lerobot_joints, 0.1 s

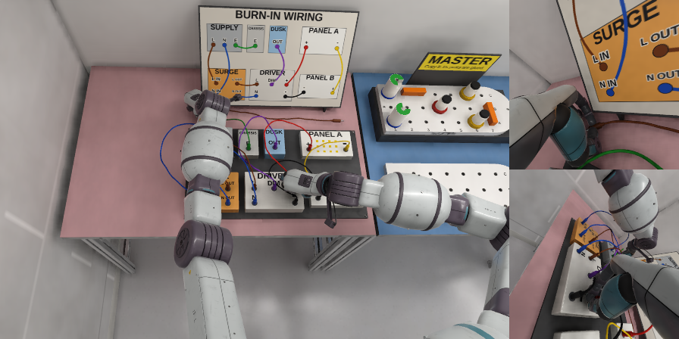R joints 61 54 -72 120 37 -55 13, 599 -137 63, 25 -18 -95, 61 79 1, 0, tips 21 49 152, 33 59 153, 9 70 154. L joints 69 0 -35 34 2 -61 50, 973 97 -7, 0 1 -100, -92 -40 0, 0, tips 25 -45 133, 29 -70 135, 9 -56 78. Torso joints 552. Base. Camera 216 198 1201, 38 -18 -91, -28 -96 7
{"right_j1.pos": 60.6, "right_j2.pos": 54.1, "right_j3.pos": -71.7, "right_j4.pos": 120.3, "right_j5.pos": 37.5, "right_j6.pos": -54.9, "right_j7.pos": 13.2, "right_grip.pos": 0, "right_thumb_x.pos": 21.2, "right_thumb_y.pos": 49.2, "right_thumb_z.pos": 152.1, "right_index_x.pos": 33.3, "right_index_y.pos": 59.0, "right_index_z.pos": 152.9, "right_middle_x.pos": 9.5, "right_middle_y.pos": 70.3, "right_middle_z.pos": 153.7, "left_j1.pos": 68.7, "left_j2.pos": 0.1, "left_j3.pos": -35.2, "left_j4.pos": 33.9, "left_j5.pos": 1.5, "left_j6.pos": -61.1, "left_j7.pos": 49.9, "left_grip.pos": 0, "left_thumb_x.pos": 24.8, "left_thumb_y.pos": -45.2, "left_thumb_z.pos": 132.6, "left_index_x.pos": 28.5, "left_index_y.pos": -69.5, "left_index_z.pos": 135.4, "left_middle_x.pos": 8.7, "left_middle_y.pos": -56.2, "left_middle_z.pos": 78.4, "t1.pos": 552.0, "forward.pos": 0.0, "left.pos": 0.0, "turn_left.pos": 0.0}

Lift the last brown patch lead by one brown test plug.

{"right_j1.pos": 60.5, "right_j2.pos": 54.0, "right_j3.pos": -71.8, "right_j4.pos": 120.0, "right_j5.pos": 37.4, "right_j6.pos": -54.9, "right_j7.pos": 13.1, "right_grip.pos": 0, "right_thumb_x.pos": 22.2, "right_thumb_y.pos": 54.2, "right_thumb_z.pos": 150.1, "right_index_x.pos": 34.2, "right_index_y.pos": 65.0, "right_index_z.pos": 153.9, "right_middle_x.pos": 8.5, "right_middle_y.pos": 69.3, "right_middle_z.pos": 152.7, "left_j1.pos": 69.0, "left_j2.pos": 0.0, "left_j3.pos": -35.2, "left_j4.pos": 33.4, "left_j5.pos": 1.5, "left_j6.pos": -61.0, "left_j7.pos": 49.9, "left_grip.pos": 0, "left_thumb_x.pos": 25.9, "left_thumb_y.pos": -58.1, "left_thumb_z.pos": 126.5, "left_index_x.pos": 30.0, "left_index_y.pos": -56.6, "left_index_z.pos": 127.9, "left_middle_x.pos": 8.7, "left_middle_y.pos": -56.2, "left_middle_z.pos": 78.3, "t1.pos": 551.4, "forward.pos": 0.1, "left.pos": 0.0, "turn_left.pos": 0.0}
